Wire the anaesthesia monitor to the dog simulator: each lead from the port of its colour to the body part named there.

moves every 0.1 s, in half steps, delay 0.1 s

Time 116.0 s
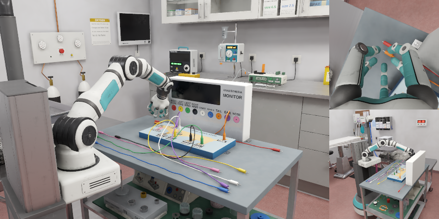C515 R488614668480581555528559424038t500473647i526492646m516521647r484522647l475492646e458531546

R490522520
R487532523
R488532519
R492530512
R496524507t500503499i499500500m499499500r502498499l501500500
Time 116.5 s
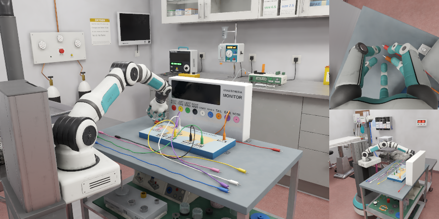C515 R485621673480581555528559424038t500473647i526492646m516521647r484522647l475492646e458537550

R497520503t500506499i496501500m497496500r504495499l504501500
R498516499t500506500r503495500
R500508497i495501500m497496500r503496500l505501500
Rt500499500i499500500m499499500r501500500l501500500
R500500497t500504498i494502497m495495497r504496497l506502497
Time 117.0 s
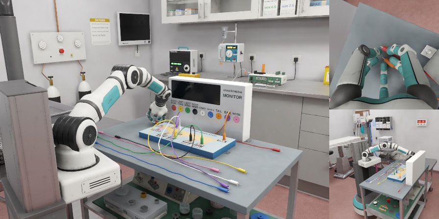C515 R485626674480581555528559424027t500479647i522493647m513517647r487517646l479493647e458541552

R500500497t500506497i492503496m494493496r506494496l508503496
R500502497
Rt500504498i494502498m495495497r505495497l506502498
Rt500503499i496501498m495496497r506495497l504501498
Rt500503499i496501498m494496497r506495497l504501498
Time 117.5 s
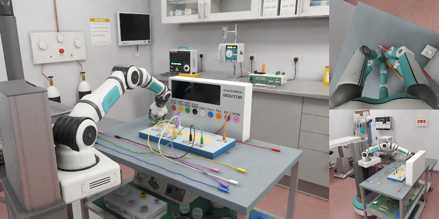C515 R485627674480581555528559424015t500485643i513496643m511510644r488512644l488496642e458541552

Rt500503499i496502498m494496497r507495496l504501498
Rt500494504i507498505m501508504r500506503l493498505
Rt500493503m502510504r500507503
R498496496t500494503m501510504r500508503
R493500499m501509503r500506502
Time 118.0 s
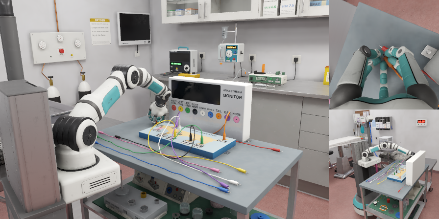C515 R485626674480581555528559424024t500481646i518494647m513515646r488516647l483494646e458541552

R486500504i501500500
R476500506m498505501r501503501
R466500508r501502501
R458500505
R450500499500496500500m497502500r501500500
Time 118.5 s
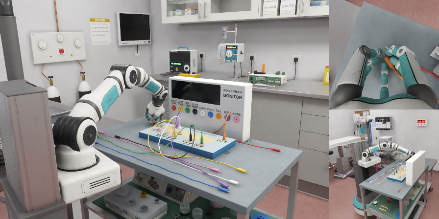C515 R478626676480581555528559424028t500480647i519494647m514519648r488519648l482494647e455540553

R444500491503486503500m496502500
R441500482505474504500m496501500r501499500
R443500471507464504500m496501500
R444500461509456505500m496501499r502499499
R445498454508456507500m495501499r502499499
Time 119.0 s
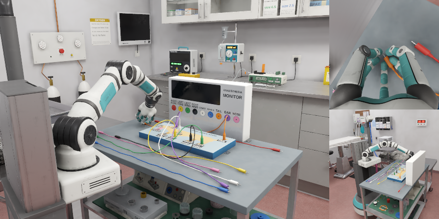C515 R465626672467578553543562434026t500480647i519494647m513518648r487517648l482494647e452536552

R450498451505458507500m495501499
R456498450505464507500m495500499
R465498455503472505500r503499499
R475498468502480504500
R484498478503486503500m496500499r504499498
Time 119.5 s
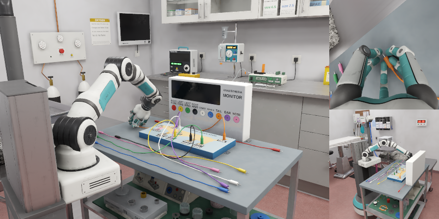C515 R452626660447574542558567454026t500480647i519494647m512517647r487517647l482494647e452532549

hold
Rm496499499r504498498
hold
hold
Rm496499498r505498498
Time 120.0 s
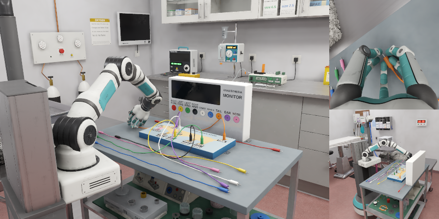C515 R451626658445573540559568457025t500480647i519494647m512517647r487516647l482494647e452532549

Rt500498500i502499500m497501498r504501498l497499500
Rt500494500i506498500m500505498r501504498l494498500
Rt500494500i507498500m501507499r500506499l493498500
Rm501507499r499506499
Rm501506500r499505500l497499500
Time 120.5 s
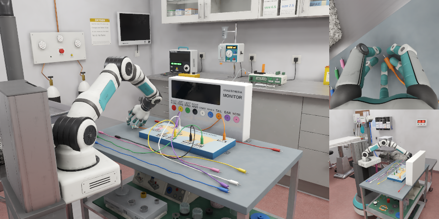C515 R451626658445573540559568457034t500474647i525492647m513520645r486520645l476492647e452532549

Ri501500500m501505501
R500494497m502504501r499504501
R500484497m502504502r499504502
R501474496500498497500m502503502r498503502
R502464494499492492500m501499501r499499501
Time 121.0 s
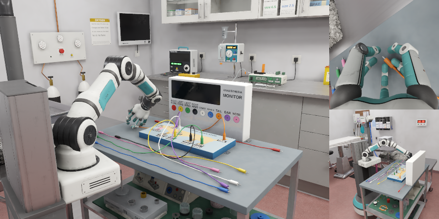C515 R451623658445574540560568457041t500474647i526492647m515525646r485525646l475492647e452531548

R505462494500484484500m500497500r499497500
R509468492500474473500m500497500
R512476489496466465500t500501500i498501500m500498500r500498500l502500500
R514480491492462458500t500502499i498501499m499498499r501498499l503501499
R514486491489460455500t500506498i492502497m496494497r504494497l508503497
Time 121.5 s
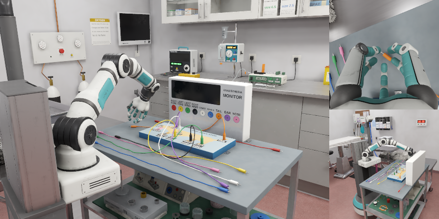C515 R454616656459588525585547475037t500474647i525492646m516522646r484522646l476492647e449529549

R512492489486460453500t500501500i499500500m499498500r501499500l501500500
R512496489486464453500t500503499i496501499m498497499r502497499l504501499
R511496491486470458500t500497501i503499502m501501502r499501502l497499502
R509500489487476467500m501501501l497499501
R506508490487484475500t500498501
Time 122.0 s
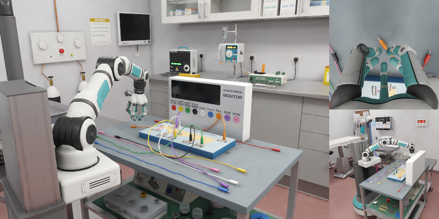C515 R458616653492600504600508501033t500476646i523493646m514520646r486520646l478493646e442533553

R505508494492490485500
R501504496497496492500
hold
hold
hold
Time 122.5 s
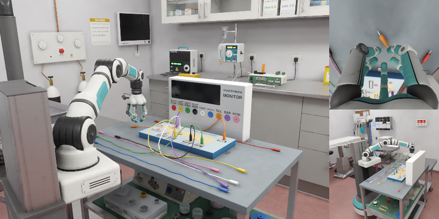C515 R459618653499600500600501505034t500475647i524492647m515520646r485520647l476492647e440535554

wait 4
R486508504502504501500
R474520512502510501500
R470526513500512500500
R472528510500510500500
R483528504
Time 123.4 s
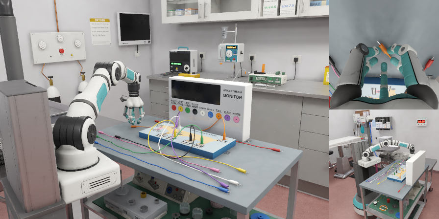C515 R453623656499600500600501497034t500475647i524492647m515520646r485520647l476492647e438539557

R494524500t500502500i498501500m499499500r501498500l502501500
R498518499t500505500i495502500m497496500r503496500l505502500
R498510499t500505500r503496500
R497504497t500499500i496501500m497496500l505501500
R495502496t500500499i499500499m500500499r501499499l500500499
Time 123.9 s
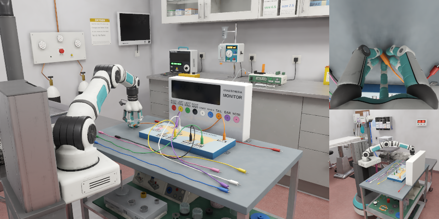C515 R453628657499600500600501497026t500479647i520494647m513517647r487517647l480494647e438541558

hold
hold
R500496497l499500500
R500496497500502503500
R504494498502510515500l501500500
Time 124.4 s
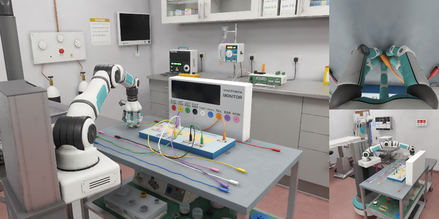C515 R452628656498600500600502496027t500479646i519494646m513518646r488517646l480493646e437541558

R507492498502520531500
R510492498505526542500
R508492499510528549500
R510490498513528552500
R511492496515530553500
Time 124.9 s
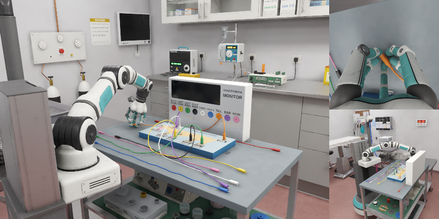C515 R453627657461591511588540476027t500479646i519494646m513518646r488517646l481493646e448542556

R511494494517528550500
R510494495517522539500
hold
R500498497502502504500
hold
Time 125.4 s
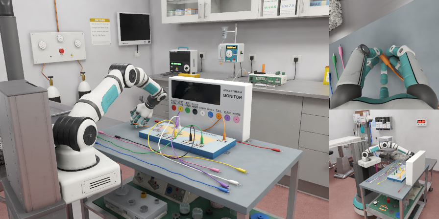C515 R454625657441576527569565469027t500479646i519494646m513518646r488517646l481493646e455540552

hold
hold
hold
R496498499495490485500t500502500i497501499m498498499r502498499l502501499
R490498499487482470500t500507497i490503495m493491495r506492495l509503495
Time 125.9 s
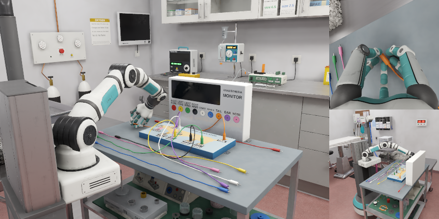C515 R455626657444579524573561470026t500479646i519494646m513518646r488516646l481494646e454540553

R487500499487480467500t500513494i483506490m489485491r511485490l517506491
R491500498491484471500t500514492i481506488m487483488r513483487l519506488
R497498497495490482500i486505491m491488491r510488490l514505491
Rt500508495r509489491
R500498497500502503500m492490492
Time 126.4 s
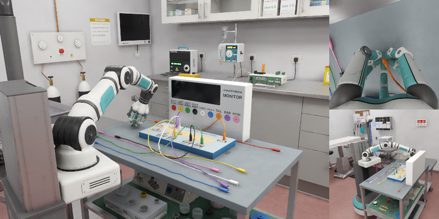C515 R453626657459591511587542475010t500487643i511496642m508510642r492510642l488496642e449543556

R501496498503504505500
R503496497505504507500
R501496496503504505500
R498498496500502503500
hold
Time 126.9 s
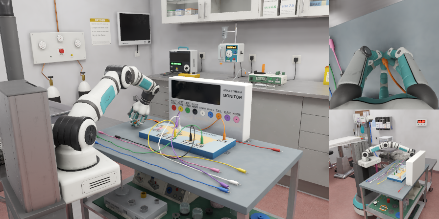C515 R453626657455588515584547473010t500487643i511496642m508510642r492510642l488496642e450542555

hold
Ri487505491
R500494497
R504482495m492491493
R509466492504502501500
R522448484507508504500r508490492
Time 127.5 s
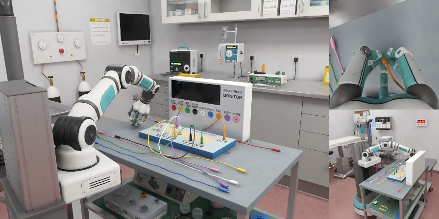C515 R454623657455588515584547473010t500487643i511496642m508510642r492510642l488496642e450539554

R538436475509514508500
R556428464511524518500
R571428453514534526500
R579434447517542529500l514505491
R579442444519546530500
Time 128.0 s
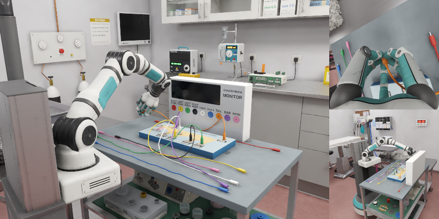C515 R468607649448578535568562462010t500487643i511496642m508510642r492510642l488496642e456526543

R579450444520550528500t500509495i486505491m491489491r510488491
R583456442520554528500
R584462441519556527500
R584466441519558524500
R586472442518560522500
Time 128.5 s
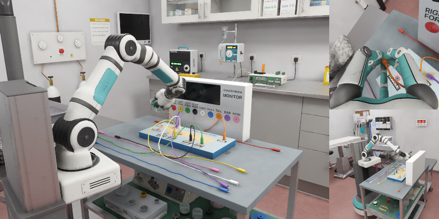C515 R493593633461552576521585452009t500487643i511496642m508510642r492509642l489496642e460508519

R587478441517560520500
R590484441514562518500
R593488440511564518500
R595496440511564518500
R598502443510562516500
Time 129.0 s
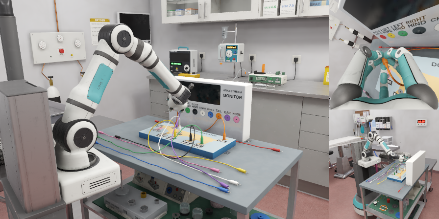C515 R520589618505538593479591464009t500487643i511496642m508510642r492509642l489496642e458501508

R600508444507560517500
R601514445507560517500
R603522450505556515500
R601530455502550515500
R590536467502540513500
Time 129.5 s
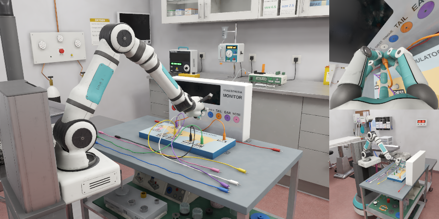C515 R549595603546538581451586488009t500487643i511496642m508510642r492509643l489496642e461502507

R574536483502528510500
R552532495500516506500
R534526504
R516514503
hold
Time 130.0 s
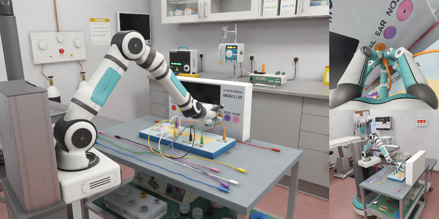C515 R562603601554540574446584495009t500487643i511496642m508510642r492509643l489496642e468508511

hold
hold
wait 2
R502498501
R503498505
R506498508
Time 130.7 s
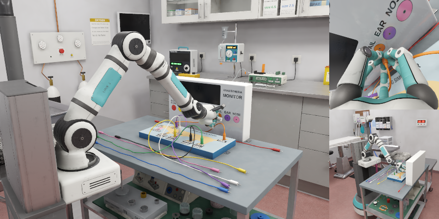C515 R563603602555539574446584495009t500487643i511496642m508510642r492509643l489496642e469508511

R509496508
R509496508
R508498507
R505498504
hold
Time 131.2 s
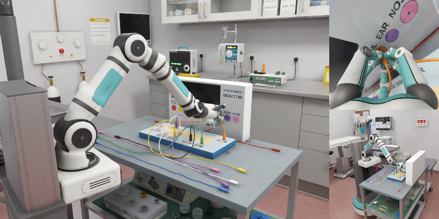C515 R565603604555540574446584495009t500487643i511496642m508510642r492510643l489496642e470510512

hold
R504498501t500513492i481507487m488484487r513484486l519506487
R505498504t500523483i469510472m480474473r520473471l531510472
R511498509t500527478i465512464m477470465r523470463l535512464
R517498517i465512464r523469463l535512464
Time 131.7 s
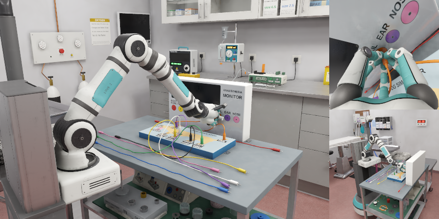C515 R566603605555539574446584495007t500489642i510497641m508509641r492509642l489496642e471510513

R518500519
R520500520l535511465
R518502519
R514500515
hold
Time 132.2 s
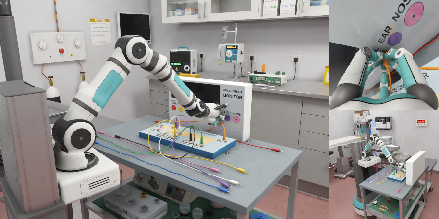C515 R567603607554539574446584495007t500490641i510498641m508510642r493510642l489497641e472512514

hold
R508500507
R502500501
R500500497
R498500496t500524480i466510466r523469464l535511466
R500500497t500518488i473508478m482477478r518476476l527508478
Rt500503499i492502496m494493495r507492494l509502495
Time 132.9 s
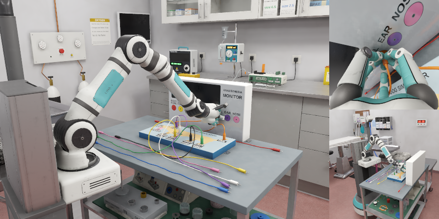C515 R567603606555539574446584495007t500490641i510497641m508509642r492509642l489497642e471511514

Rt500491504i508497504m503506504r497506503l493497504
R497500495t500490505i510496505m505508505r495508504l491497505
R492500491t500490504i511496505m505509504r495509504l490497505
R489498485i507498503m503505503r497505503
R491496486t500495502i502500501m501501501r499501501l498499501
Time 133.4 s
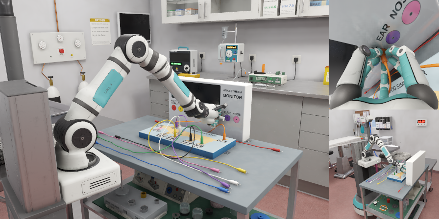C515 R565604605555539574446584495028t500478647i521493647m512518647r487518647l479493647e470510513

Rt500500501m500499500
Rt500502499l501500499
hold
R498496496t500500499m501501499r500501499l500500499
R489492488t500496500i504498500m503504500r498504500l496499500
R479488476499500502500t500493500i506498500m504506500r496506500l493498500
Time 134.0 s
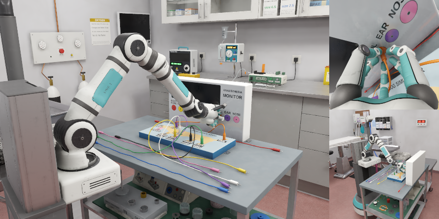C515 R564603604555539574446584495027t500478646i521494647m513517646r487517646l480493646e470510512

R463480460
R450468448500502503500
R429458438499502504500
R412452433
R402450432497496500500
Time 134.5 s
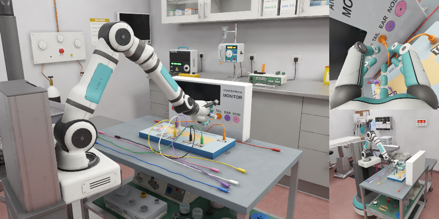C515 R550595591555542573444583495040t500472646i526492647m516523647r484523647l473491646e459500503

R397450438496492499500
R393452446494490498500
R390454456491486498500
R385456468488480495500
R383462482487474491500
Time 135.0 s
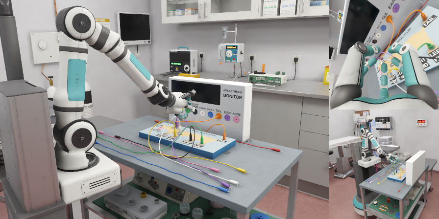C515 R521583576549544575447583485041t500472646i526492647m516523647r483523647l473491646e432489484

R381472505481468488500
R386484533479460487500
R402500563478454489500
R419514589477452493500
R440526607479454497500
